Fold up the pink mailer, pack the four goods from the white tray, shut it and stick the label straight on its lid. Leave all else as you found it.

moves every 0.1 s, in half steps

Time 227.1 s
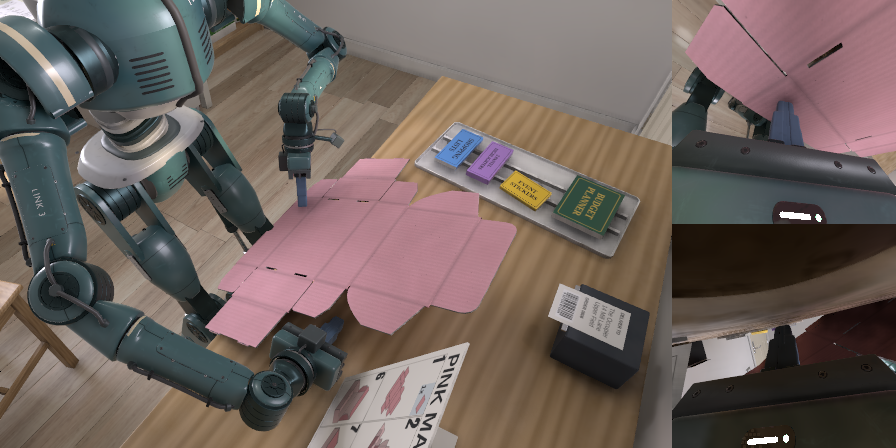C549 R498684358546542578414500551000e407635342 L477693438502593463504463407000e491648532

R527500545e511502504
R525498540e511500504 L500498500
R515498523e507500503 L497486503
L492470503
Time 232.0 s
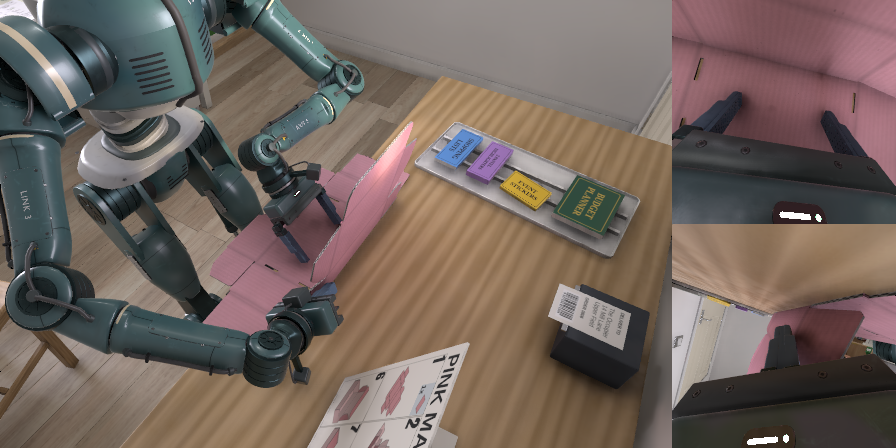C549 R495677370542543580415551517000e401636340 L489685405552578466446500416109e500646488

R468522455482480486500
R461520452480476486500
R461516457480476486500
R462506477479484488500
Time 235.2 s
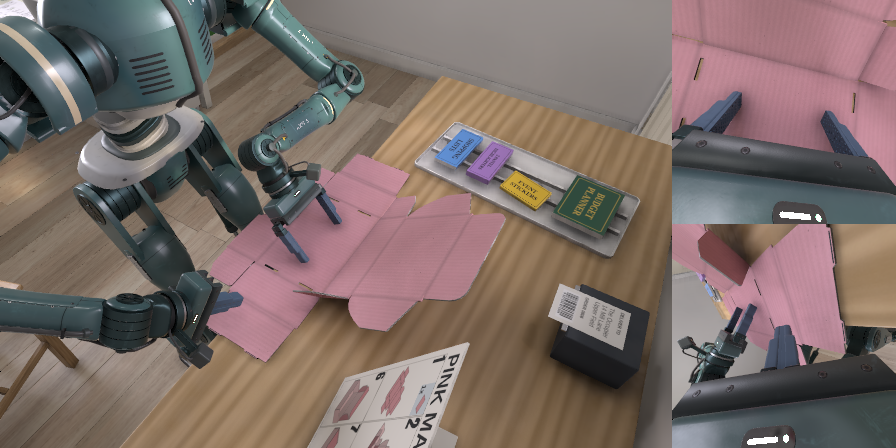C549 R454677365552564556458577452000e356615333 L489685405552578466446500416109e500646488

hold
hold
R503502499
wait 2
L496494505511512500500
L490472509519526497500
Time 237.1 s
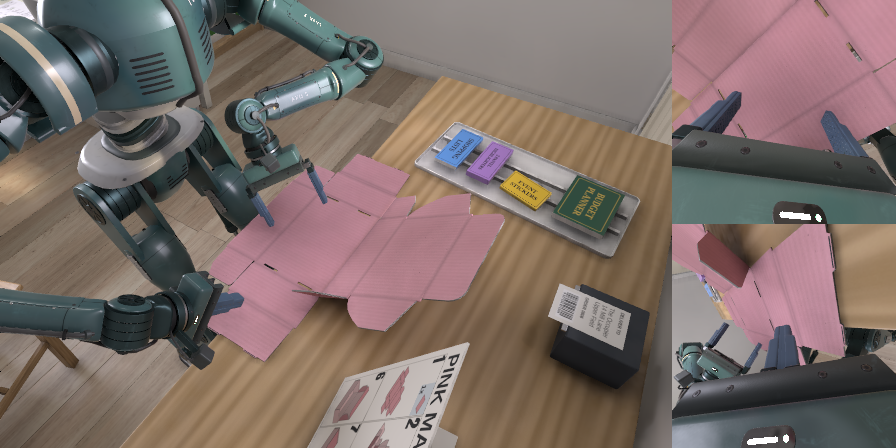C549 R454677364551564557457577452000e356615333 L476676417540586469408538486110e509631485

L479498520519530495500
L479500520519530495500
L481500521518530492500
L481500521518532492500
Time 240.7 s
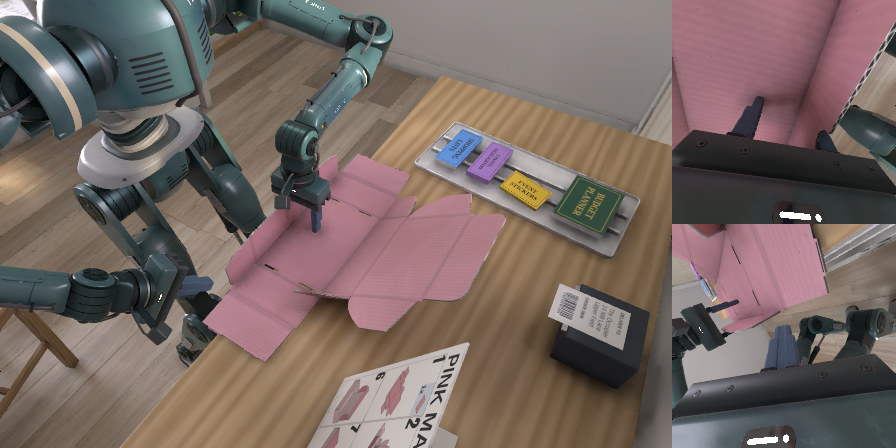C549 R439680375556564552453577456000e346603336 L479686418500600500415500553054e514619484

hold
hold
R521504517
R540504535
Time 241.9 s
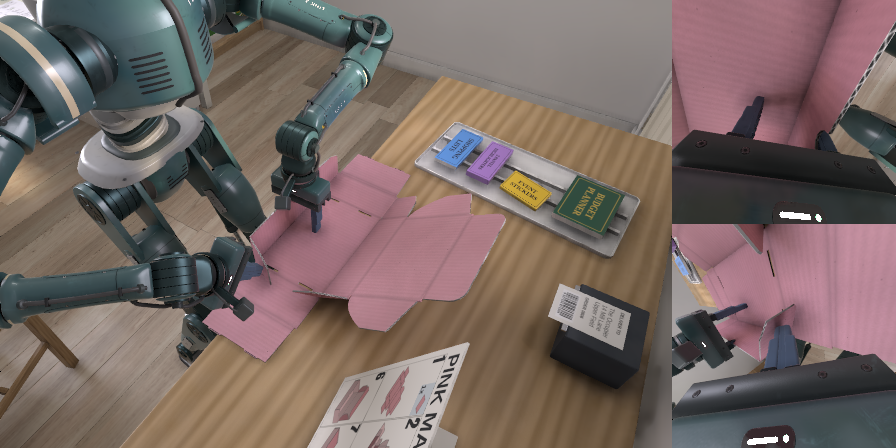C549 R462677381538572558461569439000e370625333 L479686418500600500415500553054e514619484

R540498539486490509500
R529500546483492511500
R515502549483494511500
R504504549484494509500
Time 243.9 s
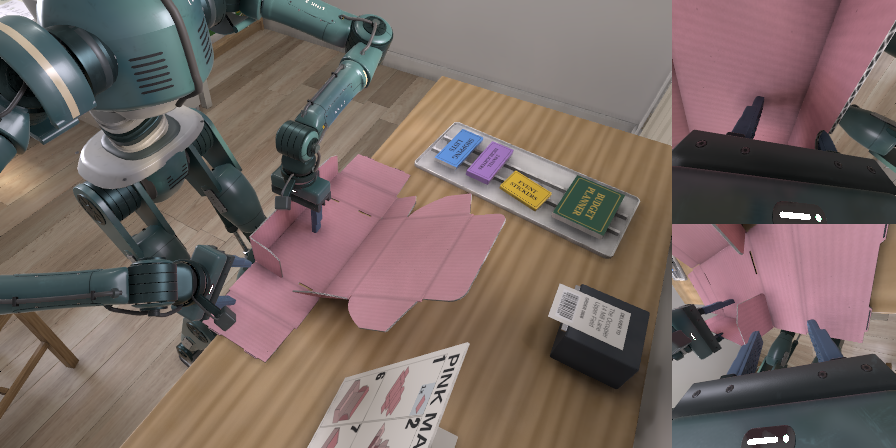C549 R453675372534577554460563434064e362617332 L479686418500600500415500553054e514619484

R475498475497500503500
R475498475497500503522
R475498475
R475498475497502503522
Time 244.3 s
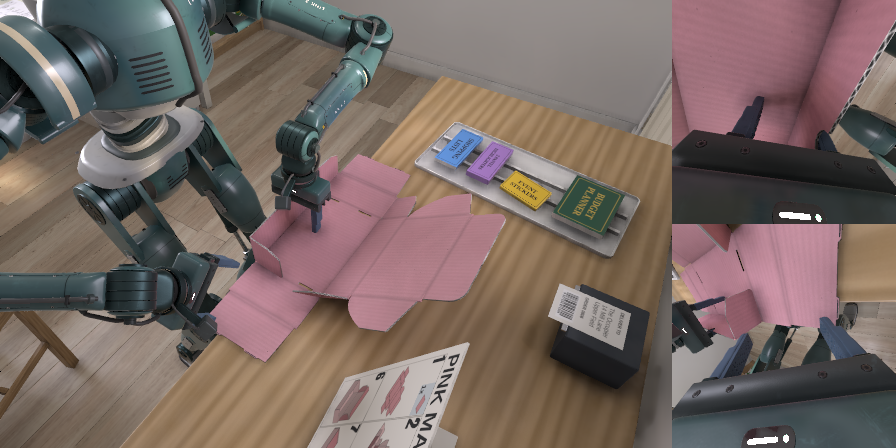C549 R447674367533579552459561432095e356612333 L479686418500600500415500553054e514619484

R473498475
R475500477497500503500
R486500486
hold
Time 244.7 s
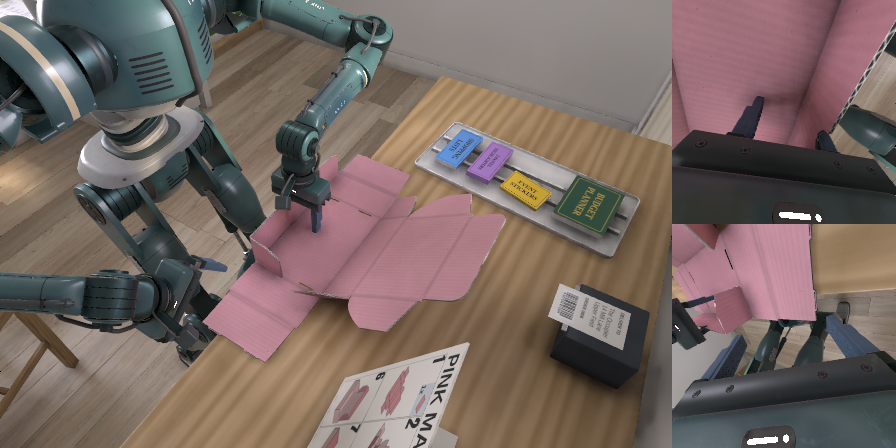C549 R441674362532581549457559431110e352608333 L479686418500600500415500553054e514619484

hold
R507534505
R514566514 L501518503504502506500
R520564527
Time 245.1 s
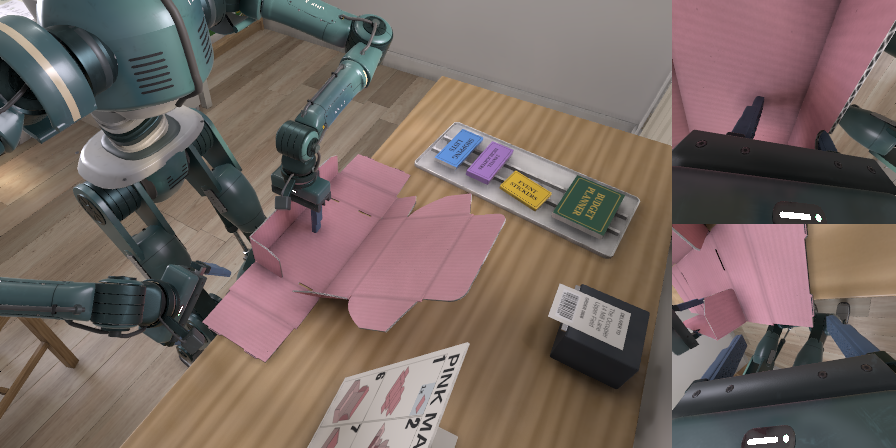C549 R443681364531581550457559431110e355612333 L479686418500600500415500553053e514619484

R522546532e529532498
R525540535
R524540533
R515538521
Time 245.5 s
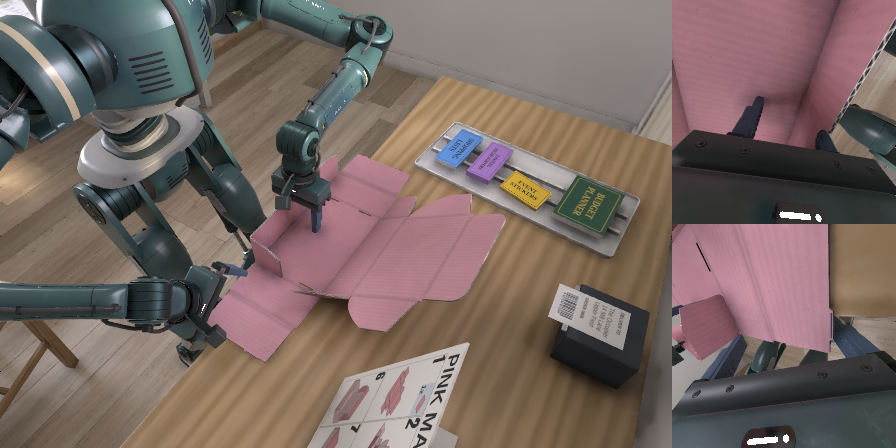C549 R447690372531581550457559431110e361620333 L479686418499600500415499553053e514619484

R506532507500500500486
R505516504
R506500507499500502484
R503496503488500508500
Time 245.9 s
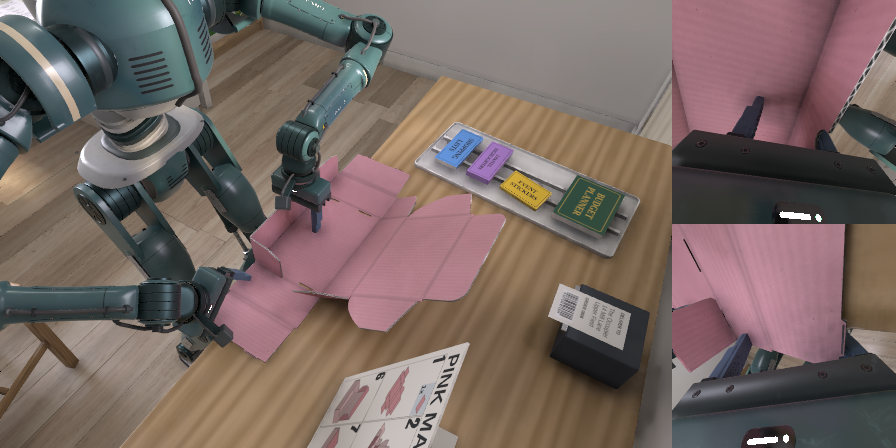C549 R449694374531581550457559431093e363622334 L479686418499600500415499553053e514619484

R501494498477500515496
R501492498474500518500
R501492498471498519496
R501492498470498521500
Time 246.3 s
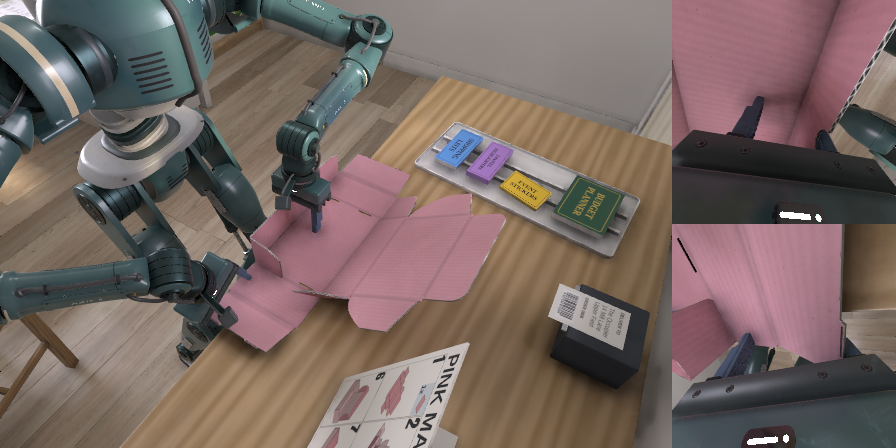C549 R448691373522592533451540423086e367623333 L479686418499600500415499553053e514619484

R501492498470498521494
R502492501471498519500
R502494501471498519491
R505494504470498521500
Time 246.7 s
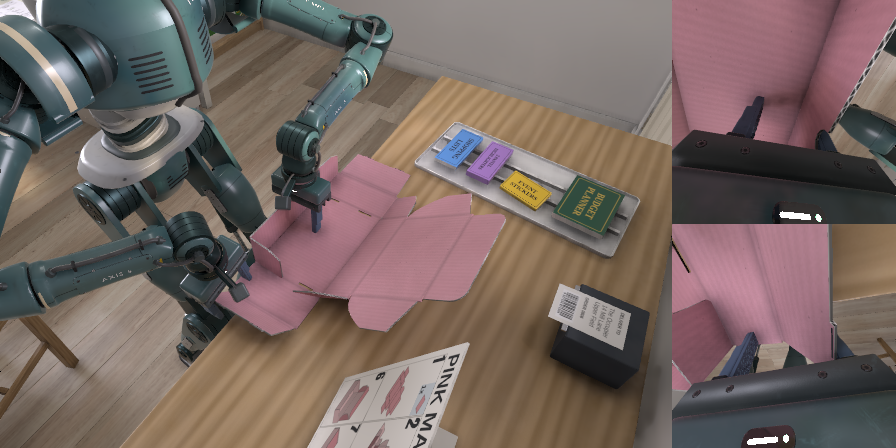C549 R449688374509599513447516417072e377626333 L479686418499600500415499553053e514619484

R505496504471498519491
R507498505480498514500
R505500504486500509490
R508502507491500507500
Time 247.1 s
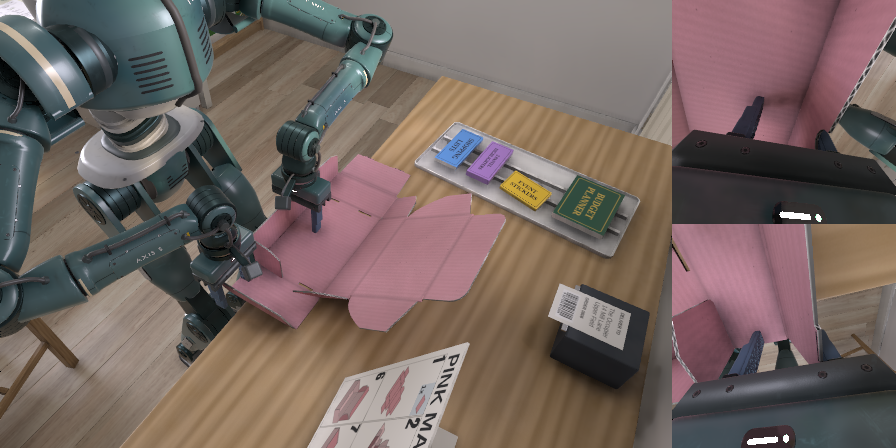C549 R450686375500600498447498415054e388629334 L479686418499600500415499553053e514619484

R506502507491500507490
R507502509491500507500
R505500504493500506495
R498492493505498498500
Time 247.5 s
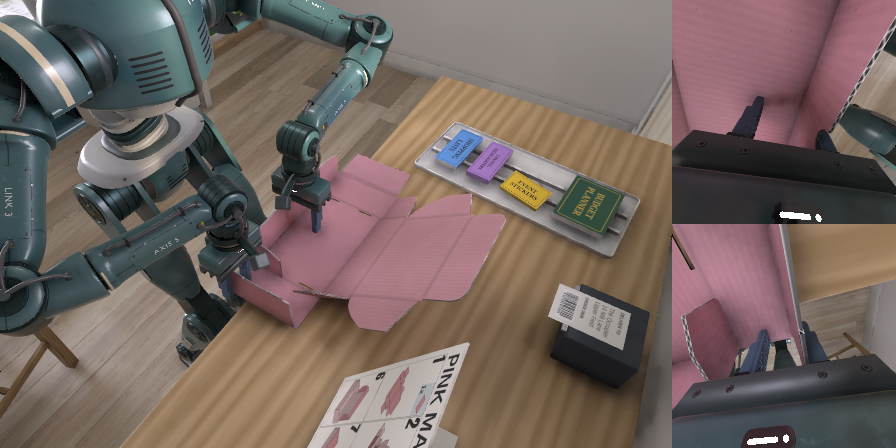C549 R451686377495600492447490416040e394631336 L479686418499600500415499553053e514619484

R488482480514500492500
R491484484511500494500
R498494493
hold
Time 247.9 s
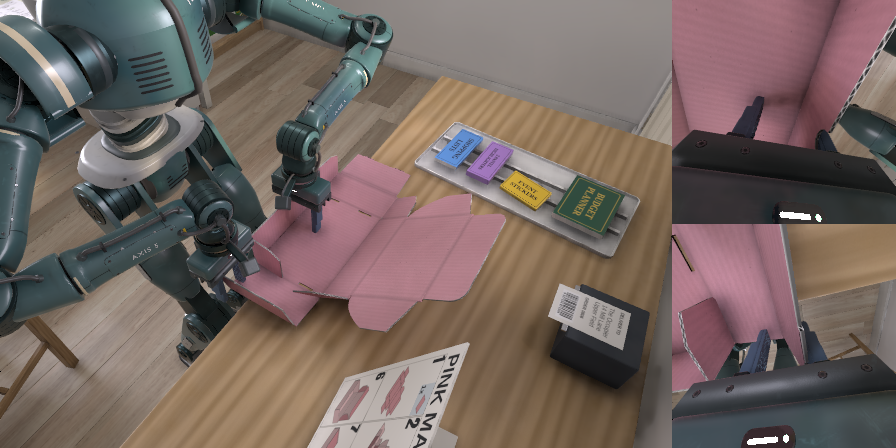C549 R449683374500600498447498415040e387628333 L479686418499600500415499553053e514619484

R503502499499500502460
Re503496497
hold
hold
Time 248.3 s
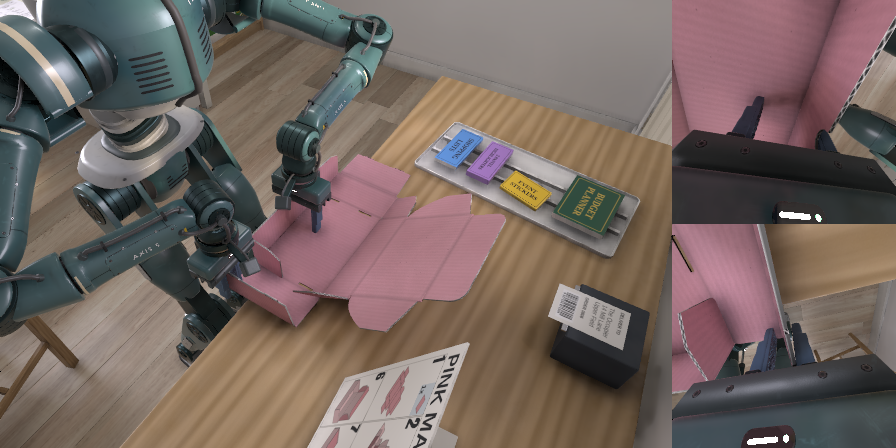C549 R449683374499600498447498415018e387627333 L479686418499600500415499553053e514619484

hold
hold
hold
hold
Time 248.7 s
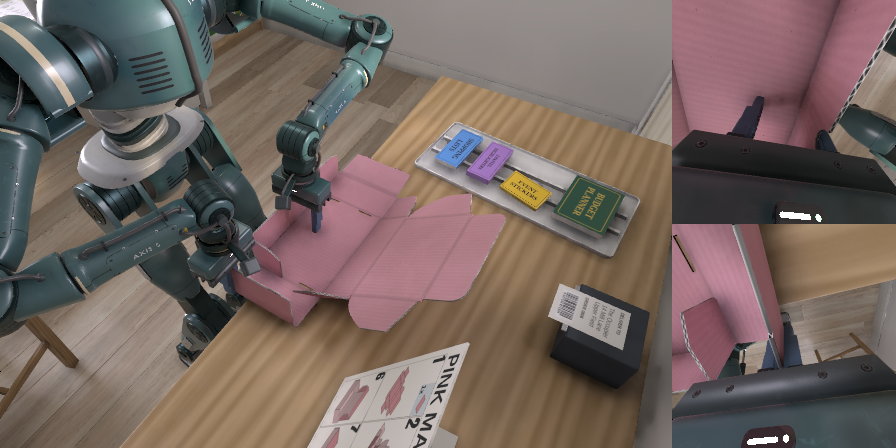C549 R449683374499600499447498415002e387627333 L479686418499600500415499553053e514619484

R499498497
R502480501
R505460504497500503500
R507452509
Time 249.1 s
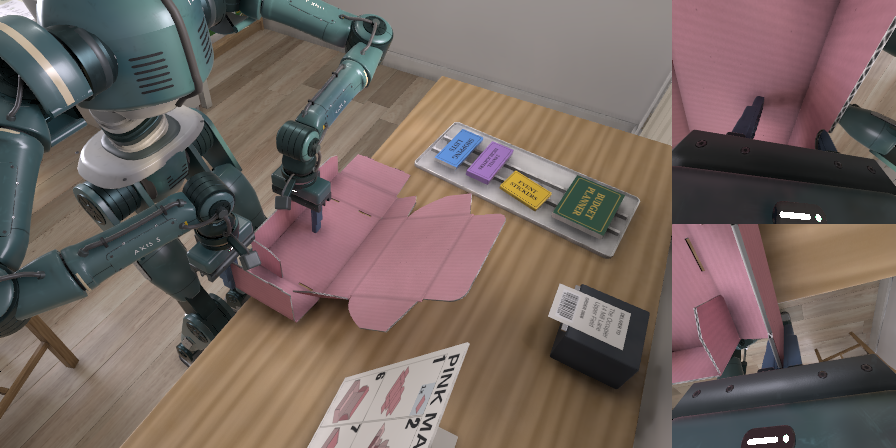C549 R450678375499600498446498416002e389626333 L479686418499600500415499553053e514619484

R511452515
R513456522
R516460525497498503500
R520464531e554482504
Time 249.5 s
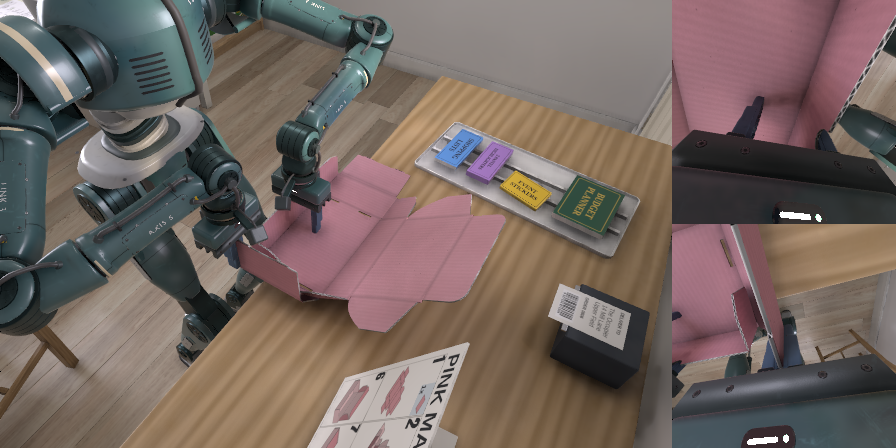C549 R453669380499600497446497416002e397626334 L479686418499600500416499554053e514619484

R522468537e559472504 L502520505
R525476540e559472508
R522484537502498501500e546476507
R503492508508498495500e491482490
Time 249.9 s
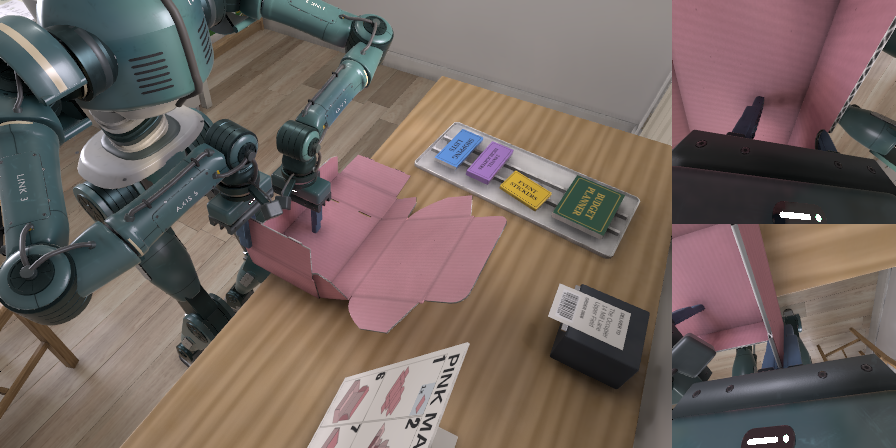C549 R458665388498600497446496416002e409620335 L479686418499600500416499554053e514619484

R484494475517498489500
R475502460523498485500
R473510459525498484500e386500483
R476516463525498486500e392498490
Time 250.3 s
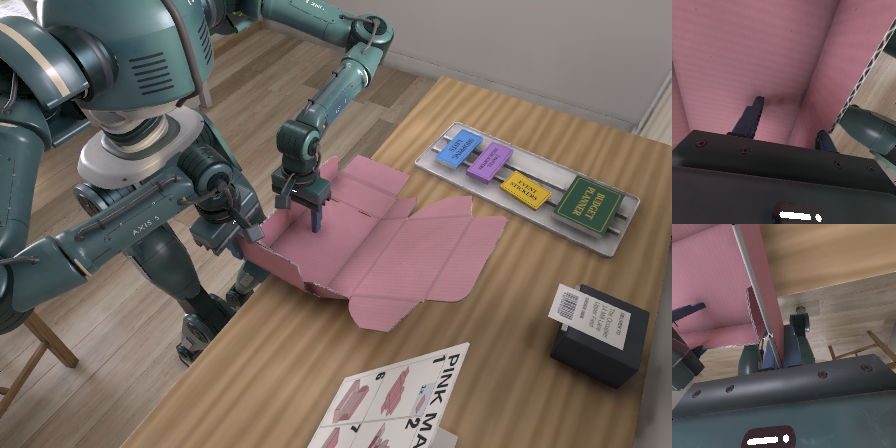C549 R454668381508599512447515416002e389620330 L479686418499600499416500554053e514619484

R480524469522500487514e410486495
R486516480516500491500
R487504489508498495522
R470498505504498500500
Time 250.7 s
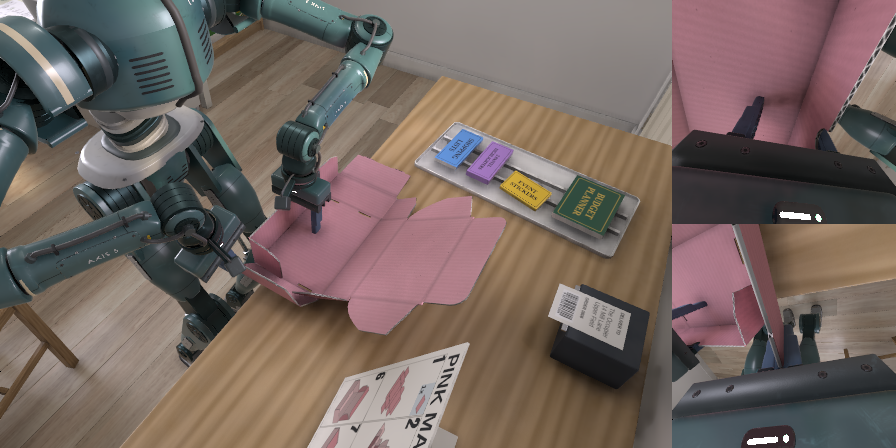C549 R451672378517595525449530419002e375618330 L479686418499600500416499554053e514619484

R453496520502498501500
R459496516
hold
hold
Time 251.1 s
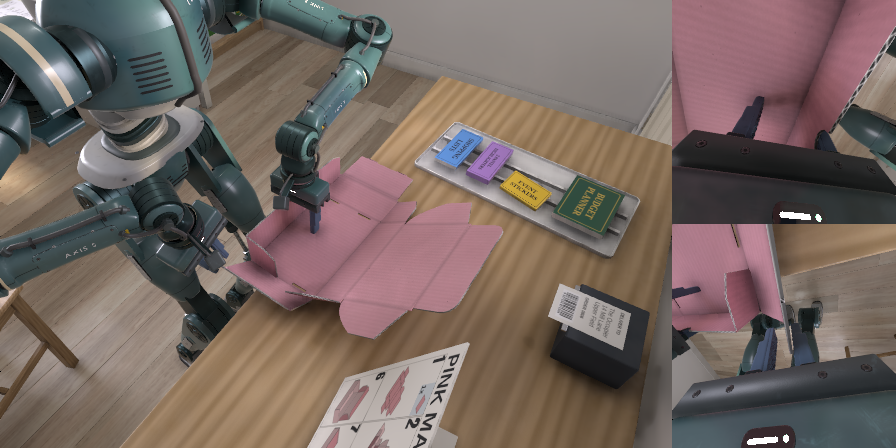C549 R444671380517595526449531419024e369616330 L478686418499600500416499555053e514619484

hold
hold
hold
R486500482514502492493
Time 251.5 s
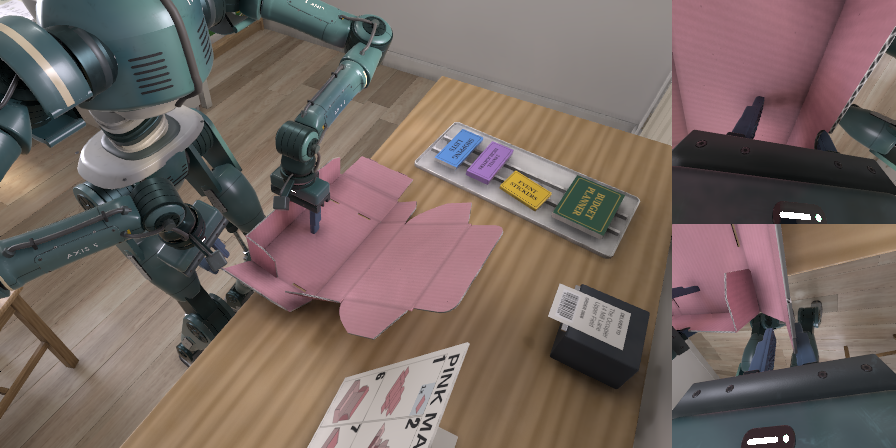C549 R444671380517595527450532420024e370616330 L478686418498600500416499555053e514619484

R469498464528506483487
R465496458532506478500
R476496458530504477495
R501502460528500477500
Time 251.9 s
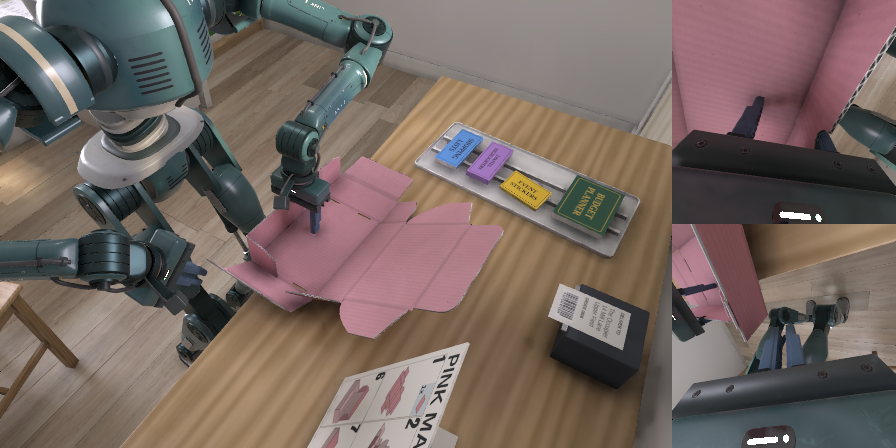C549 R437670371533582547455557432007e350603334 L478686418499600500416499555053e514619484

R523508462525494473500
R539512466524490473500
R547512467522488472500
R549512468522486472500
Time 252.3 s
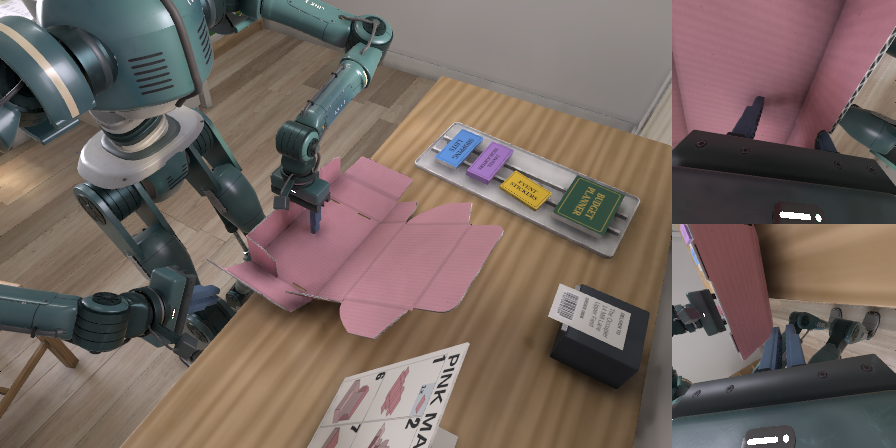C549 R445673363544564563474577441007e352606333 L478686418499600500416499555053e514619484

R548514470522486472503
R550514472518486471503
R548514476513486471496
R549512485505482470500
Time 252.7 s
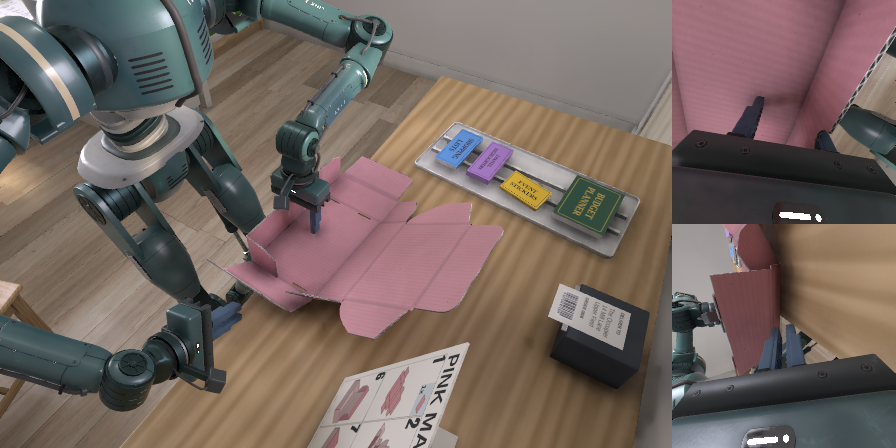C549 R456676357548544576499587450003e362619333 L478686418499600500416499555053e514619484

R546514497496480471500
R544514502492478471507e552534503
R543512504489478472516
R541510505489480472500
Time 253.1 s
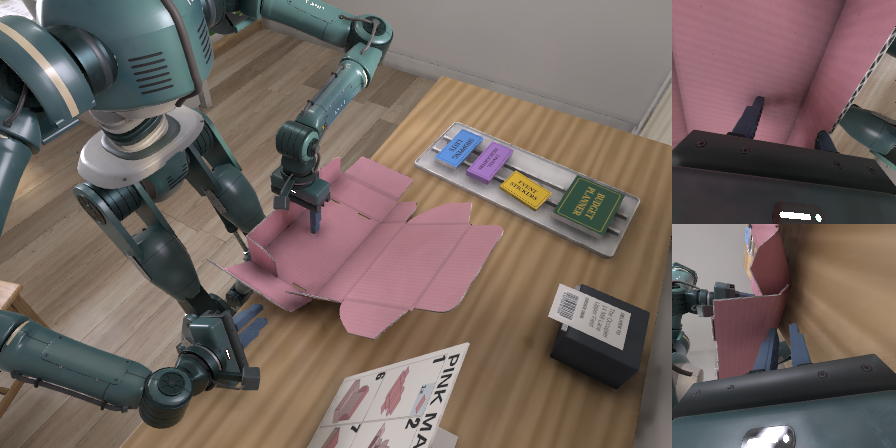C549 R465678358544538581527581447018e374628334 L478686418499600500416499555053e514619484

R536508507489480472517
R531504508489480474500
R529502507489480474523
R529502509489480474500
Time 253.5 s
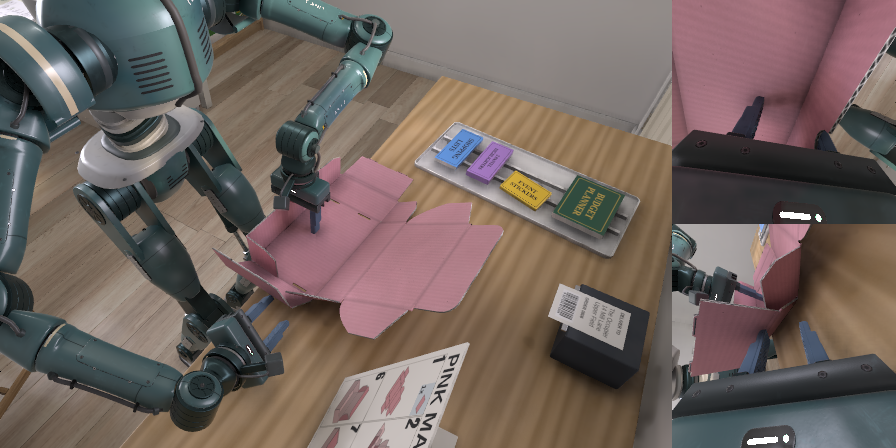C549 R472679360539536585551568448046e383633336 L478686418499600500416499555053e514619484

R529502509491482475523
R531500508492484477500
R532500506491484479523
R535500505492486482500
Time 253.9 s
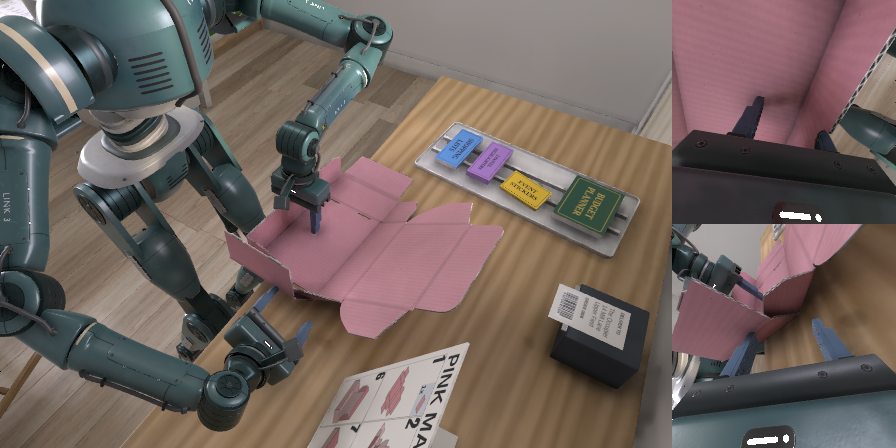C549 R478678361533535588569554452079e392636338 L478686418499600500416499554053e514619484

R535498505491488484523
R535496503491488484500
R535496503493488484500
R531498514497488492500
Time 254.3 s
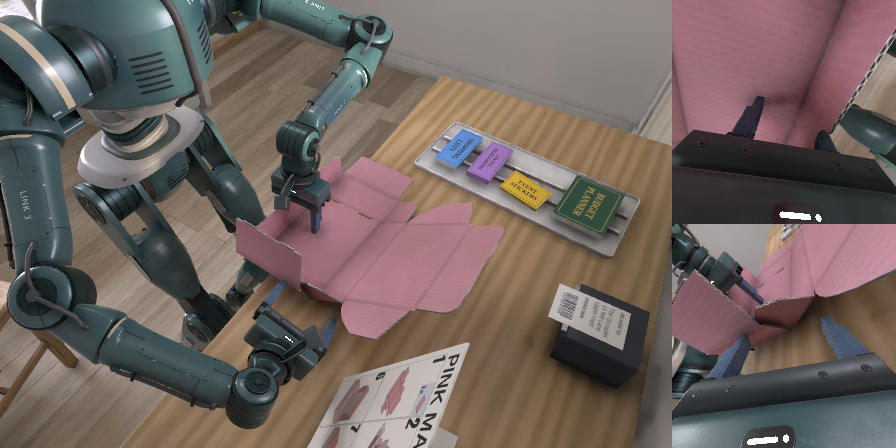C549 R485677363528536589580543457097e402636340 L479686418499600500416499554054e514619484

R527502524499486502506
R527502530502484507500
R524502531502486507500e552490516
R516502519500492504500
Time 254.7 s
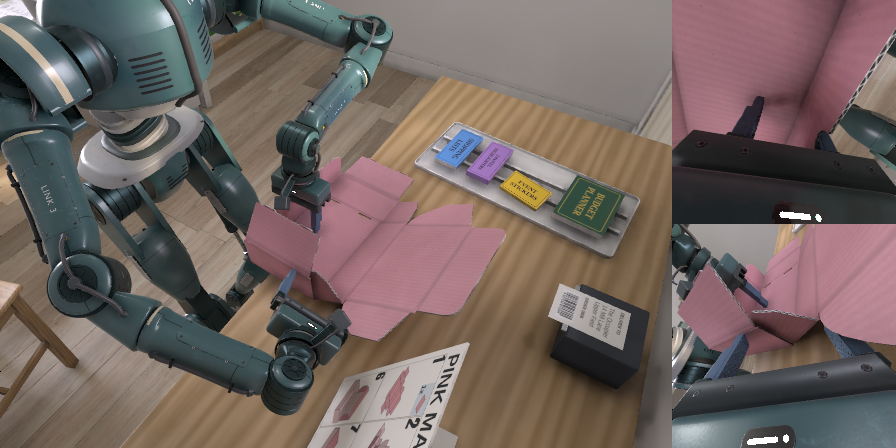C549 R490676369517535592583546468104e413635344 L479686418499600500416499554053e514619484

R506504507497498501490
R496498505497502490500
R486492509499502480484
R480488514499502476500
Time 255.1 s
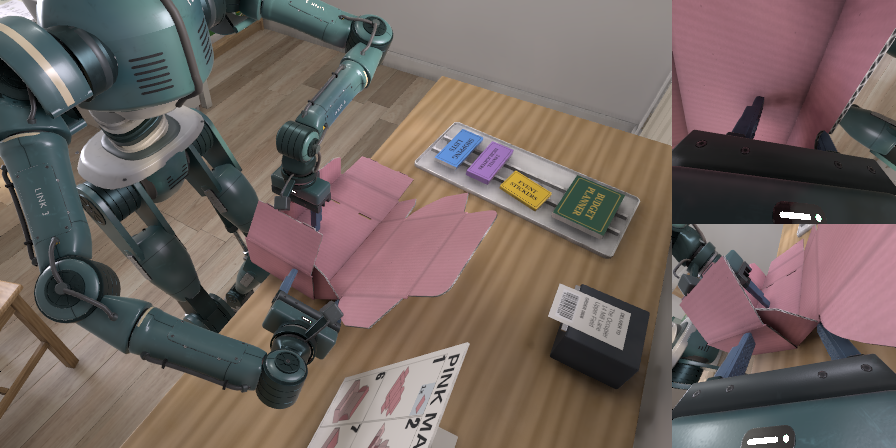C549 R488675371520534592587537467085e410635343 L479686418499600500416499554053e514619484

R479488515499500476492
R478488517501500481500
R478490517505500487493
R478492519505498491500
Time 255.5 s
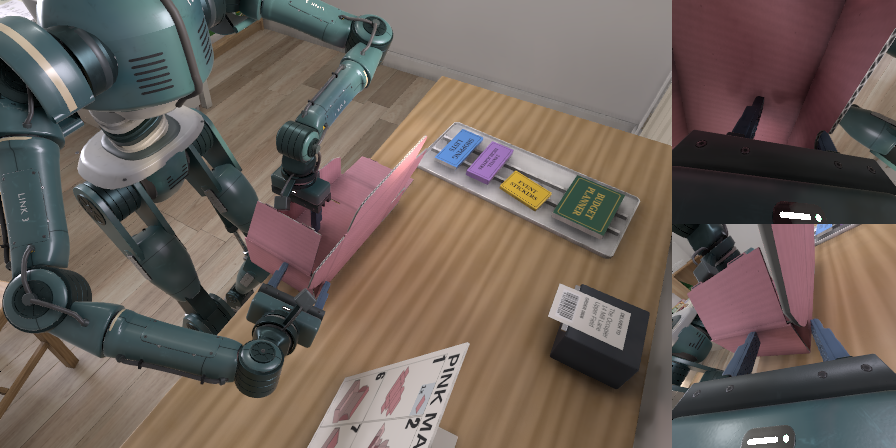C549 R483672374525530592591526467070e399638340 L479686418499600500416499554053e514619484

R478494517507498494500
R487496512
hold
hold
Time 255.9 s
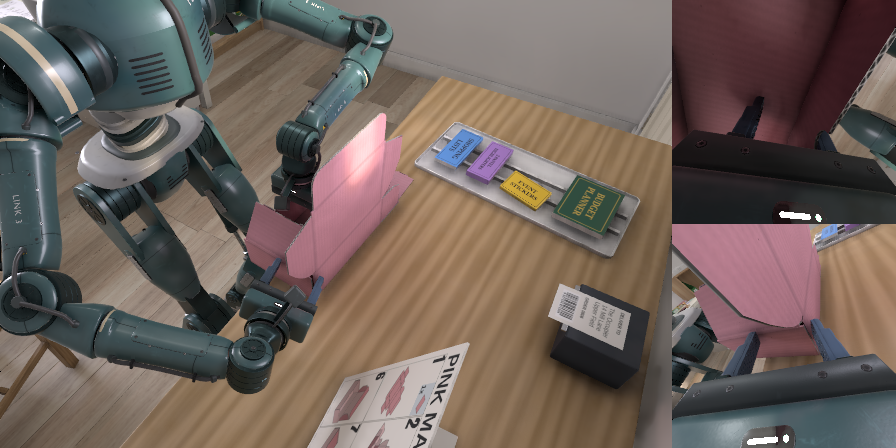C549 R480671376525528593591524468071e395638340 L479686418499600500416499554053e514619484

R501496503508504512500
R501492503515510523503
R502492501518514526500
R504494500517516524500
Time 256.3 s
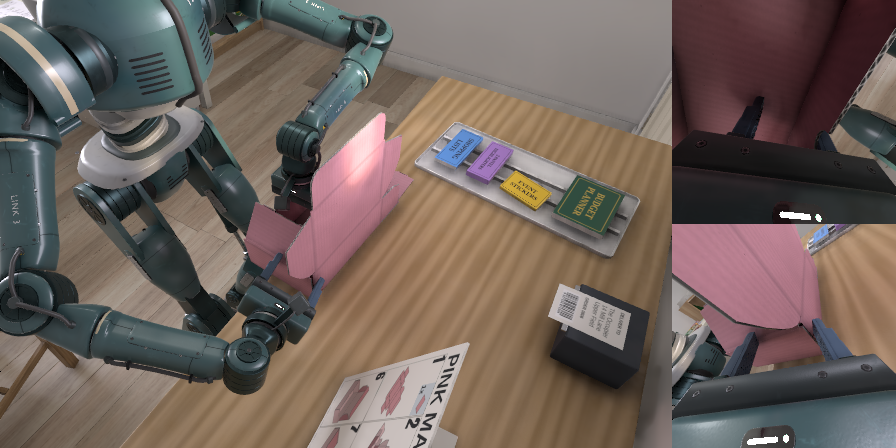C549 R481670376530523593584540463074e394639340 L479686418499600500416499554053e514619484

R506496502517520522500
R509500504517524522494e474500496
R511504504516526519500
R512508507513526516489
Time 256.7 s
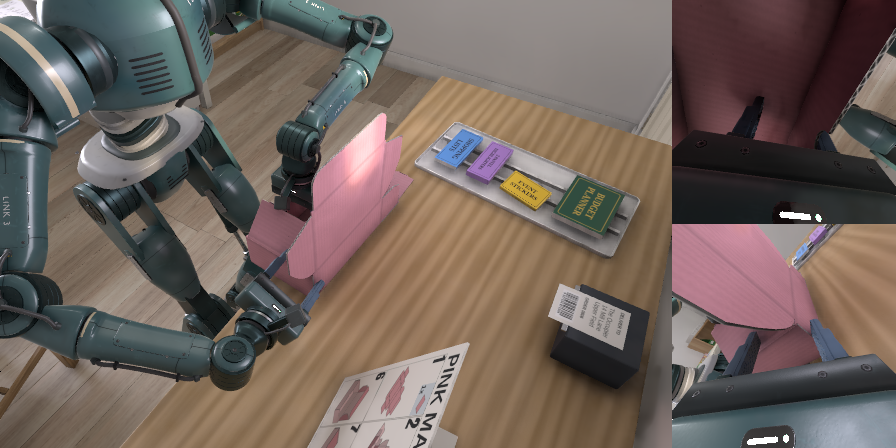C549 R483669376545517588570555454067e388639340 L479686418499600500416499554053e514619484

R512514509511526511500
R509518510504526506505e462522515
R504520506492524510500
R499518502481522516508
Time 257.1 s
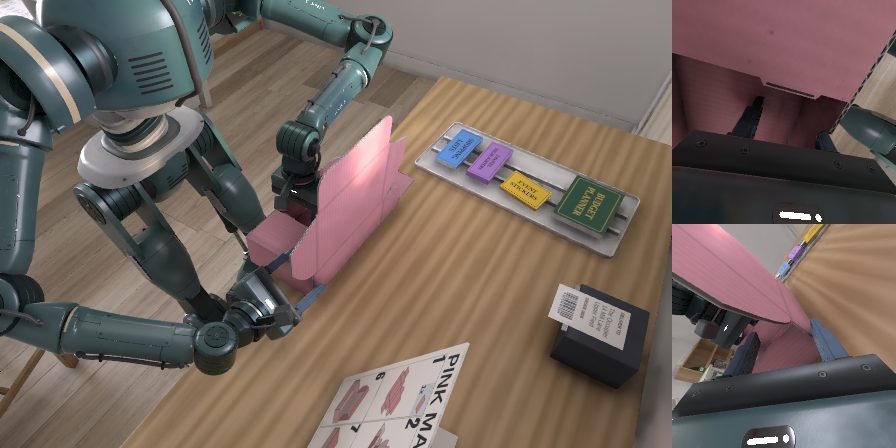C549 R484671376560521577556558441074e380641341 L479686418499600500416499554053e514619484

R498512495473522520500
R495510492473520520506
R493510491475520520500
R491510490474520522506
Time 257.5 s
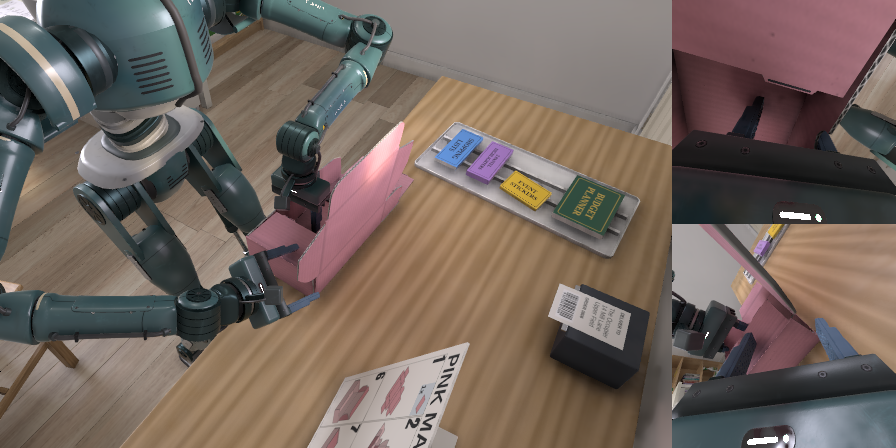C549 R483671375567543561537551423086e375632335 L479686418499600500416499554053e514619484

R490510487475520520500
R490508487479522522500
R488508491484522524500
R489508496492520525490
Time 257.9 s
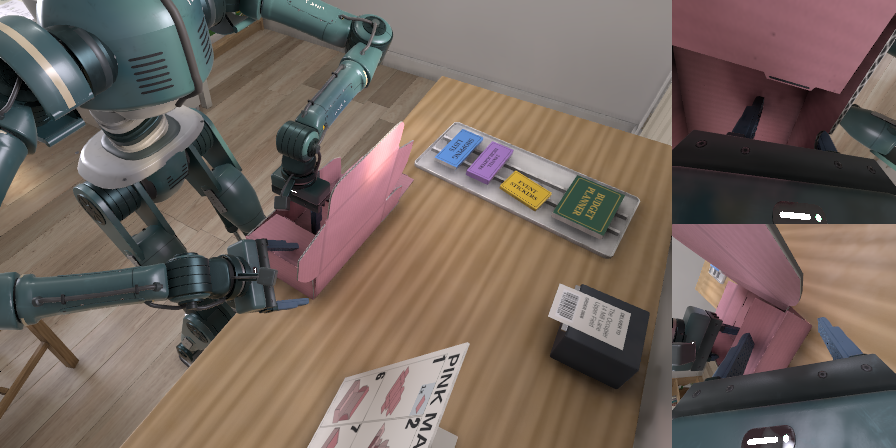C549 R481671374567561543516545412088e374621331 L479686418499600500416499554053e514619484

R489508502500520528500
R488510504505520530485
R486510508509520531500
R486512508510520530485
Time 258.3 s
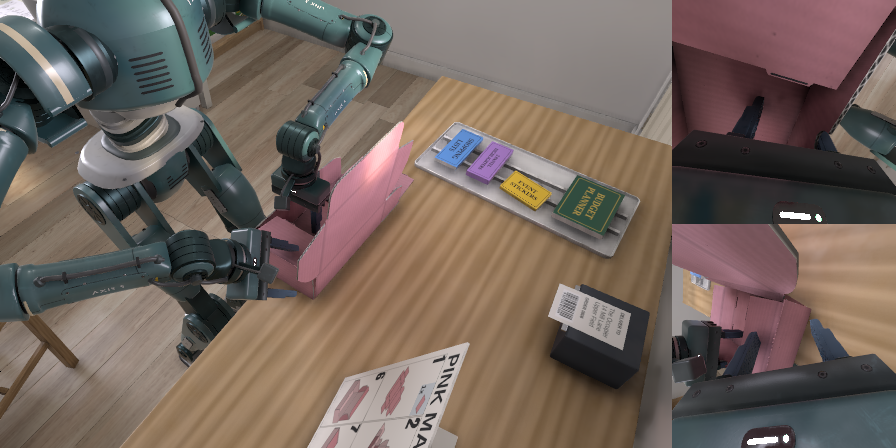C549 R478671376559571538493551414065e376619330 L479686418499600500416499554053e514619484

R492510514515522523500
R498510516519524518486
R500510517515524517500
R501512513507522516500e517504500
